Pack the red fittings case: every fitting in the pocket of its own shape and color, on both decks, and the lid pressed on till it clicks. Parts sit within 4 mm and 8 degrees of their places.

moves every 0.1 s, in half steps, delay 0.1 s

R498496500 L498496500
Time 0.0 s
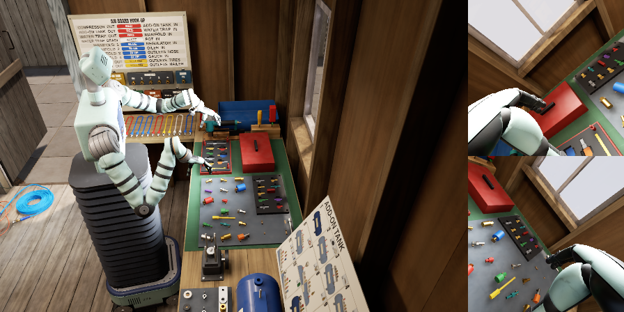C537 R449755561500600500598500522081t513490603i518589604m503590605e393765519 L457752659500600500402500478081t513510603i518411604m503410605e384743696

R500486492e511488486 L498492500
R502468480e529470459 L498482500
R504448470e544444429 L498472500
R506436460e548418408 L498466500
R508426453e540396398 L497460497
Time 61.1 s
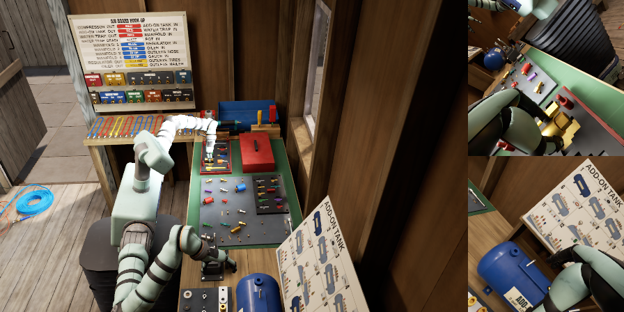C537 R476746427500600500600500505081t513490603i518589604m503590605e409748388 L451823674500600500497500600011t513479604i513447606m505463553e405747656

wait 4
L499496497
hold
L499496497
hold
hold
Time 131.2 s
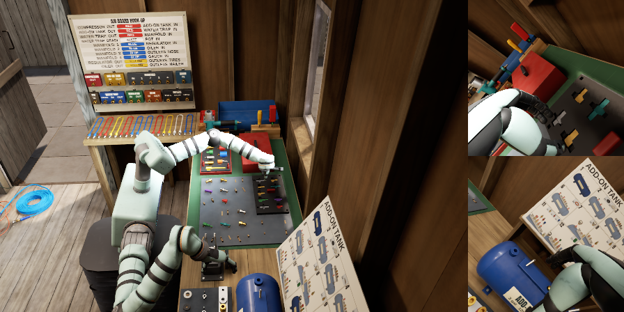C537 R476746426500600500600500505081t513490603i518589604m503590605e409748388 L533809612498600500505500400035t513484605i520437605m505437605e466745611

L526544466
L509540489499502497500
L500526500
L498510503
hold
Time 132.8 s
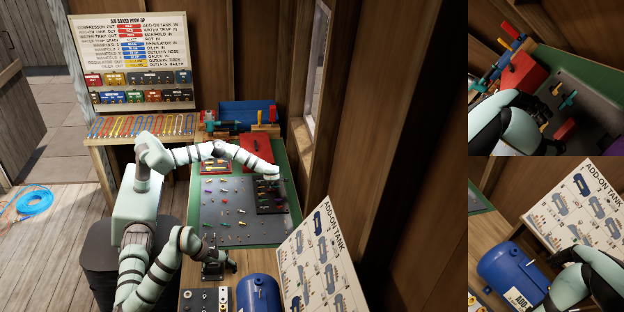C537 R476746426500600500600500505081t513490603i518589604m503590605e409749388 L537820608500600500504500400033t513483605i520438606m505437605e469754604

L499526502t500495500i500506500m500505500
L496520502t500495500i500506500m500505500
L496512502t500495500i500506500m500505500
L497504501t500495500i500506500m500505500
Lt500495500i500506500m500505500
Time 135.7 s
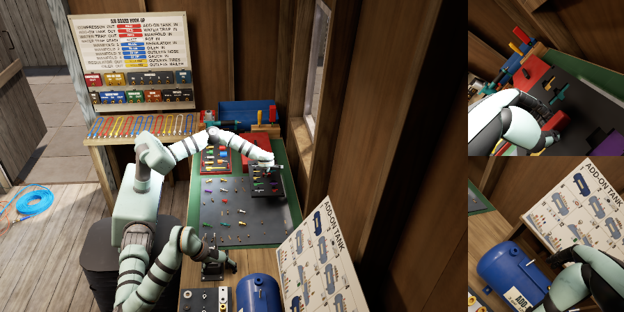C537 R476746426500600500600500505081t513490603i518589604m503590605e409749388 L527802619500600500504500400009t513471604i521450606m505450605e459738620

L424492585
L423496582
L423496582
L425496583
L426496581
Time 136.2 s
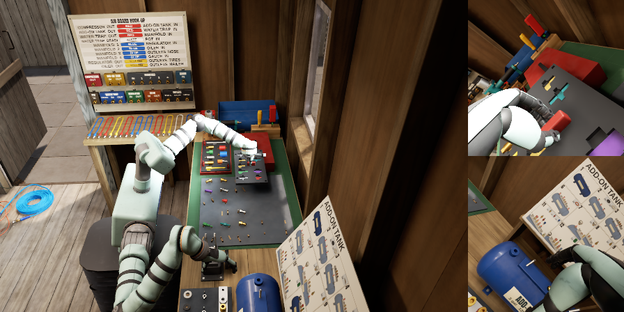C537 R476746426500600500600500505081t513490603i518589604m503590605e409749388 L507802642500600500503500400009t513471604i521450606m505450605e439734640

L424496580
L424496580
L426494581500502500500
L427494579
L425496578
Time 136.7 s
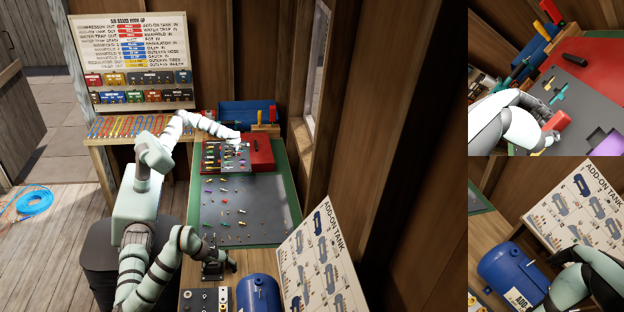C537 R476746427500600500600500505081t513490603i518589604m503590605e409749388 L487802665500600499502499400009t513471604i521450606m505450605e416734651

L424496580
L424496580
L425496578502500501500
L429496576
L438506565
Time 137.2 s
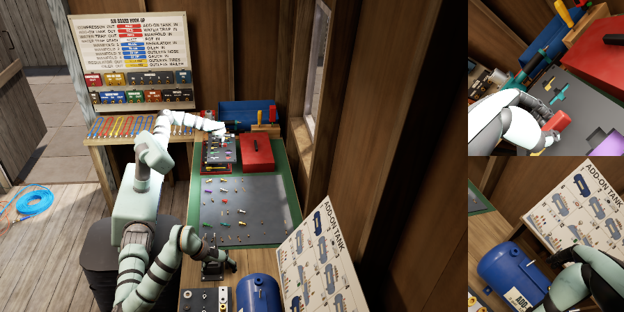C537 R476746427500600500600500505081t513490603i518589604m503590605e409748388 L467802688500600500502500400009t513471604i521450606m505450605e396736653

L450520549
L473526528
L489524510
L497512501
hold
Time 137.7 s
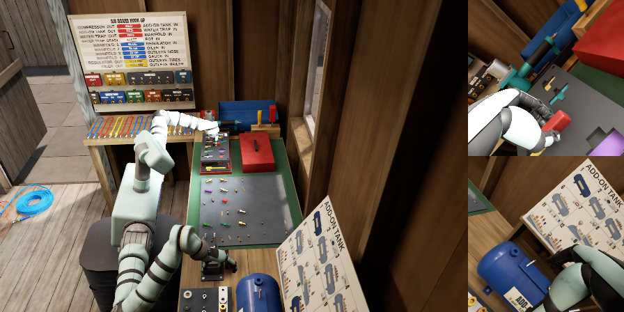C537 R476746427500600500600500505081t513490603i518589604m503590605e409748388 L460809696499600500502500400009t513471604i521450606m505450605e393736654

hold
hold
hold
L499496497
L499494494
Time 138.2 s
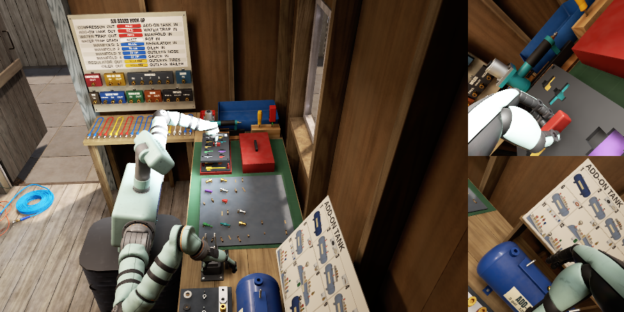C537 R476746427500600500600500505081t513490603i518589604m503590605e409748388 L460809695500600500503500400009t513471604i521450606m505450605e394736654

L499494494
hold
hold
L498500499501500498500
L497506498503500495500
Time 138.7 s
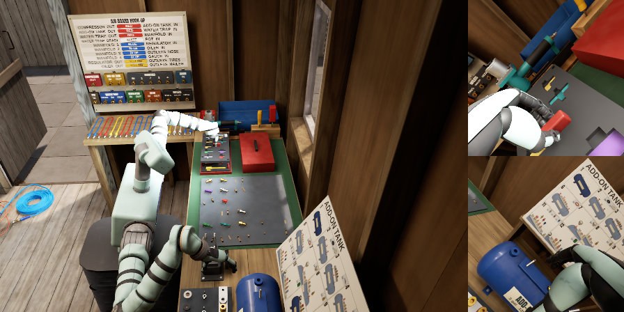C537 R476746427500600500600500505081t513490603i518589604m503590605e409748388 L460810695500600500502500400009t513471604i521450606m505450605e394736654

L497506498
L497506501
L498506499
L498506499
L498506499
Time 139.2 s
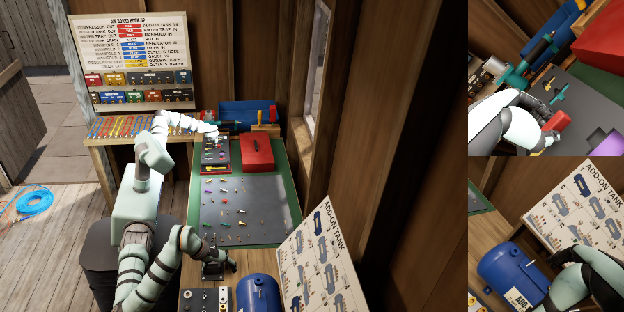C537 R476746427500600500600500505081t513490603i518589604m503590605e409748388 L460813695502600501503501400009t513471604i521450606m505450605e394737654

L498506499
hold
L497496498
hold
hold
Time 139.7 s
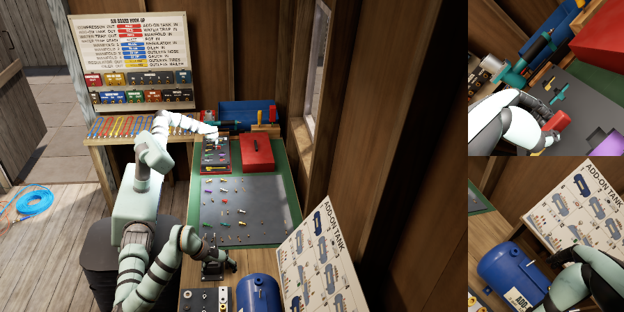C537 R476746427500600500600500505081t513490603i518589604m503590605e409748388 L460815695502600501503501400009t513471604i521450606m505450605e395737654

L498500499
L498506499
L498506499
L498502499
L499498497
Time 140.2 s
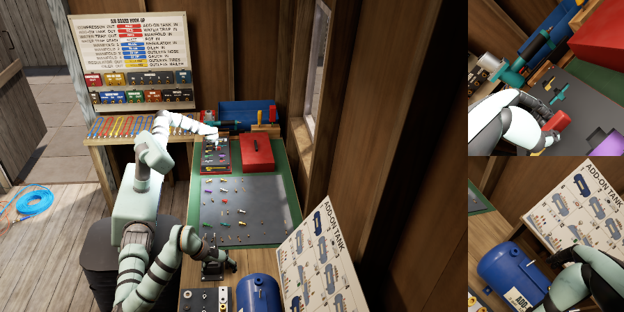C537 R476746427500600500600500505081t513490603i518589604m503590605e409748388 L460817695502600501503501400009t513471604i521450606m505450605e396737654

hold
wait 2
L498496499t502489496i499506498m500505498
L498496499497500501500t501500500i500501500m500501500
Lt500501500i500499500m500499500
L498496499498500499500t500501500i500498500m500498500
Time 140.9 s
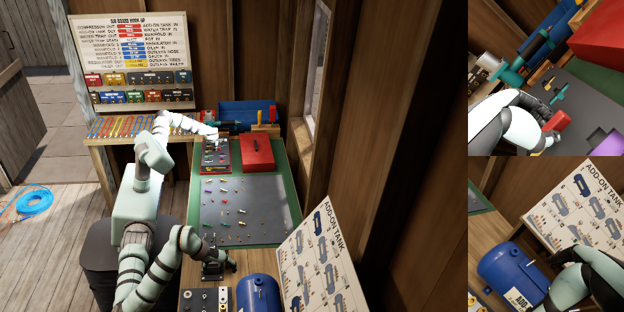C537 R476746427500600500600500505081t513490603i518589604m503590605e409748388 L460817695501600500503500400011t514472604i521449606m505449605e396737654

L498494499498500499500t500501500i500498500m500498500
L498492499t500502500i500497500m500497500
L498486499502500501500t500507500i499493500m500493500
L498480499504500500500i499494499m500495500
L497470498t499505500
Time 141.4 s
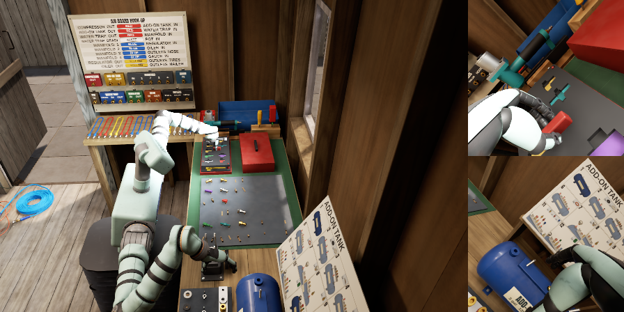C537 R476746427500600500600500505081t513490603i518589604m503590605e409748388 L460815695501600500502500400021t513477605i521444606m505443605e395737654

L497462498
L498464499
L498470499
L497482501
hold
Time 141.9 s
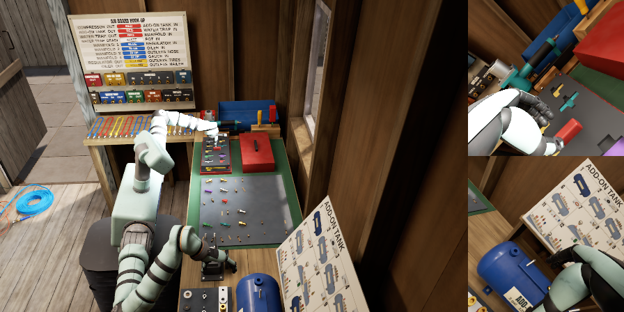C537 R476746427500600500600500505081t513490603i518589604m503590605e409748388 L460807695502600501503501400026t513480605i520441605m505442605e392736653

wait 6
Lt500501500i499499501
Lt500507501i499491502m499506497
Lt500518501i497481501m499518481
Lt500526500i495476499m499520468
Lt500524498i494479497m499513466
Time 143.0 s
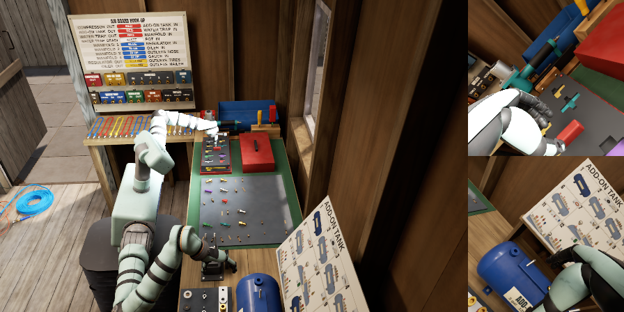C537 R476746427500600500600500505081t513490603i518589604m503590605e409748388 L460807695501600501503501400037t512491606i519428607m505455594e392736653

Li496487497m500504477
Lm501501491
Li498498499m501501495
Li499500500m501501497
L498498485502498501500t500491501i499505501
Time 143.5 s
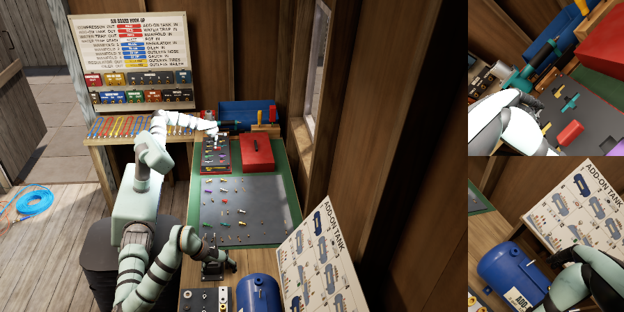C537 R476746427500600500600500505081t513490603i518589604m503590605e409748388 L460807695501600501503501400061t512510603i513411604m505463565e392736653

L498498458502492501500t500485501i500511501
L498496428500478500500t500485501i500511501m500500499
L497496402498462499500t500489500i500512500
L497498387498450499500t500488500i500513500
L496498382499442502500t500494500i500512500
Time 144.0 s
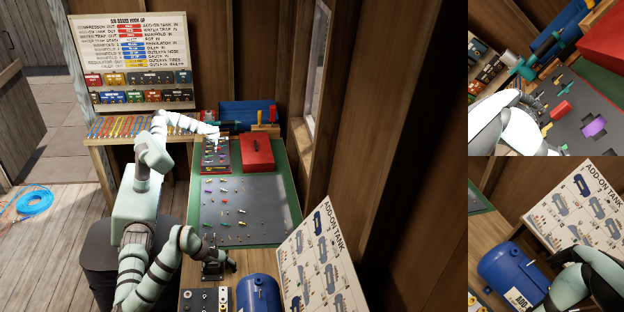C537 R476746427500600500600500505081t513490603i518589604m503590605e409748388 L459807677502600502524502403037t512494605i513426605m505463562e396736653

L497498380499436502500t500495500i500505500
L497498380497434501500t500497500i500503500e578498492
L495498379496434502500i500502500
L496496377499430502500t501500500i500503500
L496498377497428501500t501492499i501511499m500500498
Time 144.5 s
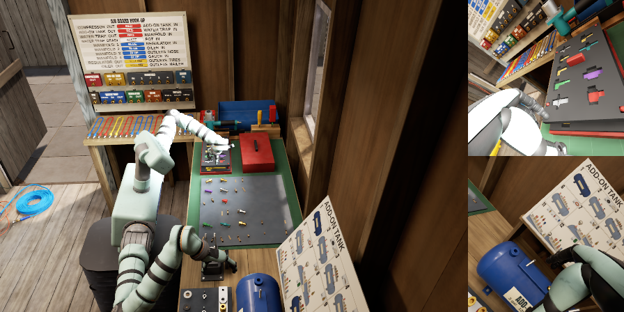C537 R476746427500600500600500505081t513490603i518589604m503590605e409748388 L458807644501600502576501434025t512486605i513435605m505463562e415736651

L495496379496428502500t500499500i499500500m499500500
L495496379496428502500i500498500m500500501
L495498379496426500500m500500501
L495498379496426500500t500502500e538520488
L495498379496428500500
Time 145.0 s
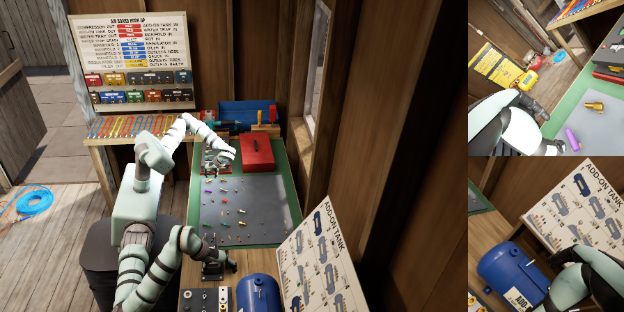C537 R476746426500600500600500505081t513490603i518589604m503590605e409748388 L457807610500600502600500497023t513485605i513436605m505464562e428740648

L495498379497428498500
L495498379496428500500
L495496379496430500500
L495496379496432500500
L497506380496436500500e538524481
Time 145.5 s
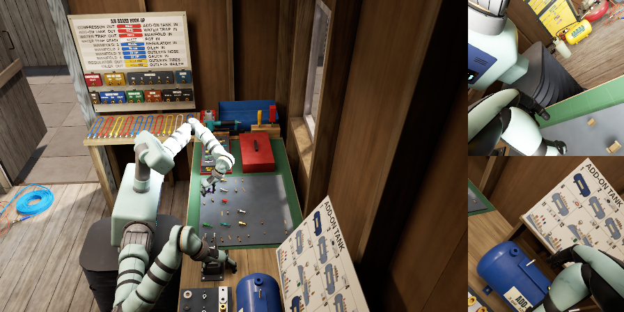C537 R476746426500600500600500505081t513490603i518589604m503590605e409748388 L456807577500600502580499560024t513486605i513436605m505463562e437747644

L496520385497440498500
L495536405497446498500
L497552437494456499500
L498554466494470499500
L497542486497484498500
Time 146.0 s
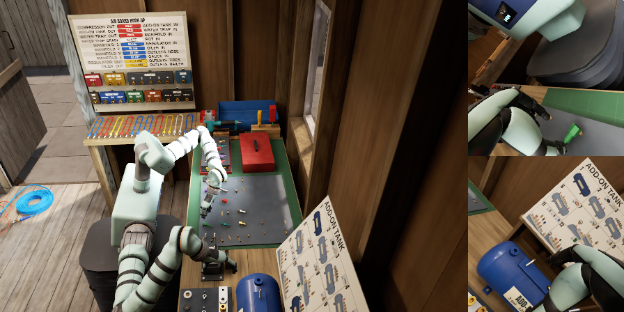C537 R476746426500600500600500505081t513490603i518589604m503590605e409748388 L455817552499600501543499590024t513486605i513436605m505463562e446757638

L498526496
hold
hold
L497498501
hold
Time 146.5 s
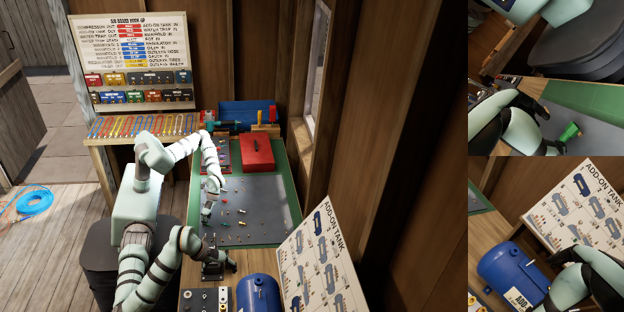C537 R476746426500600500600500505081t513490603i518589604m503590605e409748388 L455822551500600500539500592024t513486605i513436605m505463562e446759638

L493504503t500494500i500505500
L490516505
L487524506
L490526505t500495500i500504500
L493524503t500496500i500504500
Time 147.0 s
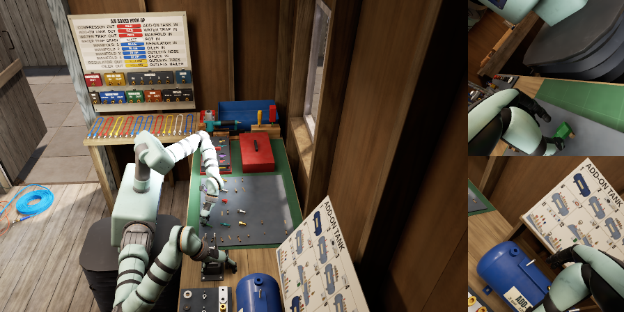C537 R476746426500600500600500505081t513490603i518589604m503590605e409748388 L453827552500600500539500592015t513480605i513441605m505464562e445762639

L496516502t500496500i500504500
L497508501t500496500i500505500
Lt500496500i500505500
Lt500495500i500505500
Lt500495500i500505500
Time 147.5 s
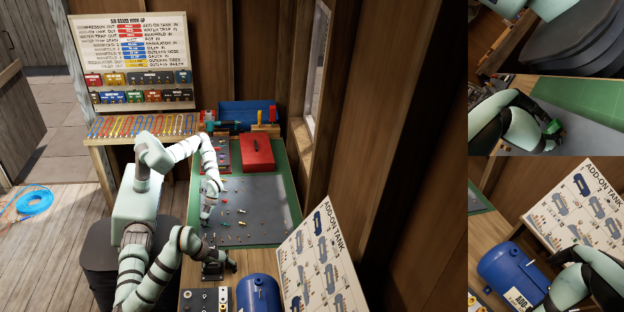C537 R476746426500600500600500505081t513490603i518589604m503590605e409748388 L452830552500600500539500592007t513475605i513447606m505464562e445763639

Lt500498499i500502499
L497498501500498500500t501493498i501507498m500500499
Lt501488496i502512496m500500497
Lt501486495i502513495
Lt501485495i502513495m500500497
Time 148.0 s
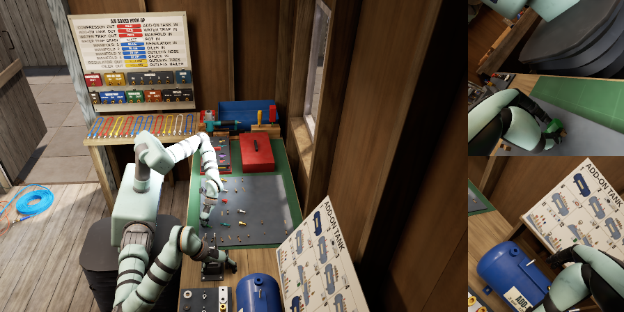C537 R476746426500600500600500505081t513490603i518589604m503590605e409748388 L452830552500600500538500592005t513473604i513449605m505463560e445763639

L499484502m500500497
L499462502t502486496
L497438512m500500497
L497418531500496500500
L495420558500492500500
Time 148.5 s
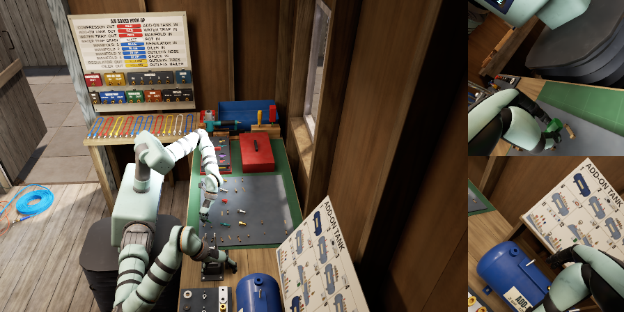C537 R476746426500600500600500505081t513490603i518589604m503590605e409748388 L452818555500600500537500593004t513473604i513449605m505463556e441755642

L492436585500492500500m500500498
L491456605499490502500
L492476615499490502500
L494490619502490501500m500499498
L494496619502490501500
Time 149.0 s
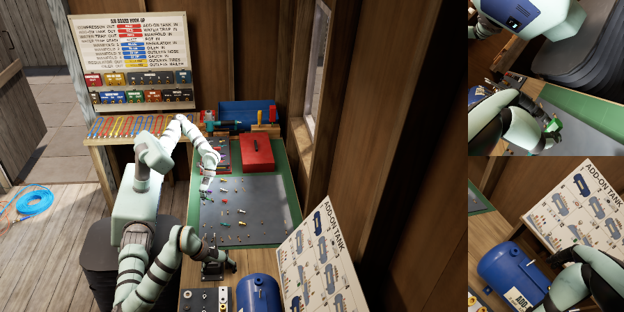C537 R476746427500600500600500505081t513490603i518589604m503590605e409748388 L451807583501600499528500596004t513473604i513449605m505463554e411741653

L493498618502490501500
L492498620502488501500
L493498621502488501500
L493498621502488501500
L492498620502488501500e470492495
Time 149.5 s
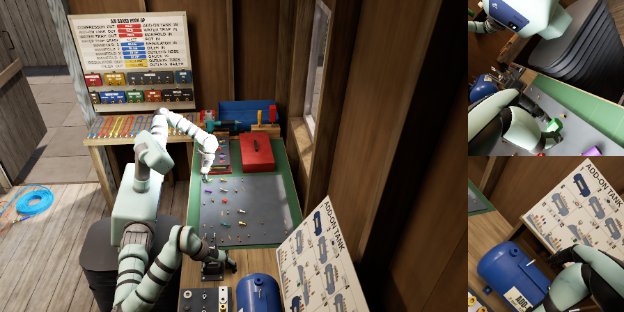C537 R476746426500600500600500505081t513490603i518589604m503590605e409748388 L450807616500600499517501598005t513473604i513449605m505462553e393731652

L490500621503488502500
L492500620504490500500
L492498620503490499500
L492498620502488501500
L492500620502490501500
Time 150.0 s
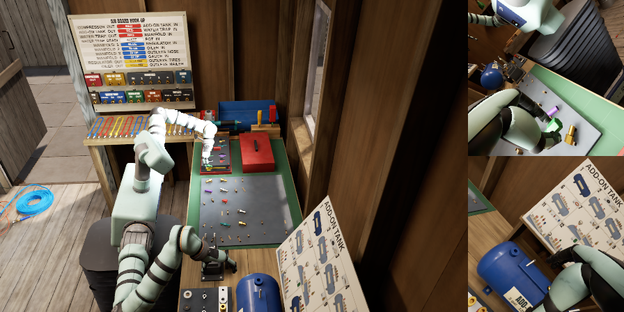C537 R476746427500600500600500505081t513490603i518589604m503590605e409748388 L449807649500600499506501600005t513473604i513449605m505462553e392732652

L492500620502490501500
L491500617503490502500
L492508603504492500500
L493524580503494499500
L493532552503496499500
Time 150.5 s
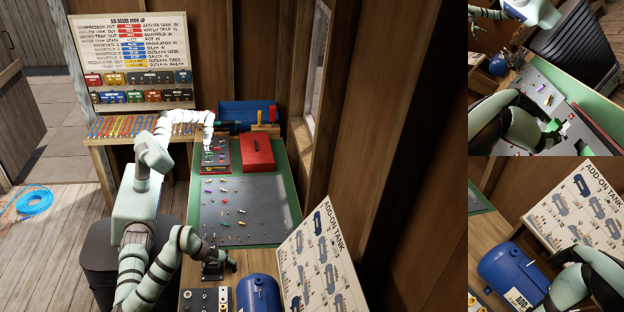C537 R476746427500600500600500505081t513490603i518589604m503590605e409748388 L448810678500600499498501600005t513473604i513449605m505462553e402741655

L496532526
L497524508
hold
hold
L497496498502500501500
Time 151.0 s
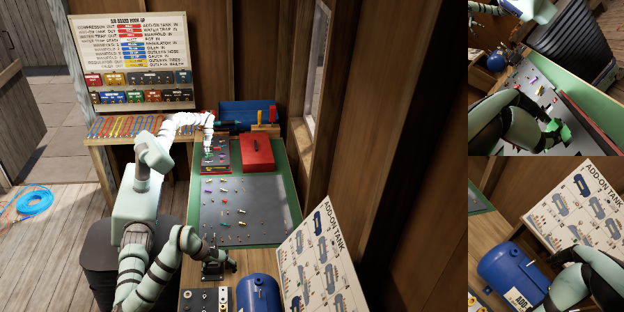C537 R476746427500600500600500505081t513490603i518589604m503590605e409748388 L448815681500600500498500600005t513473604i513449605m505462553e405745655

hold
L498498499
L499498502501494491500
L496500502502486478500
L494504501500486477500
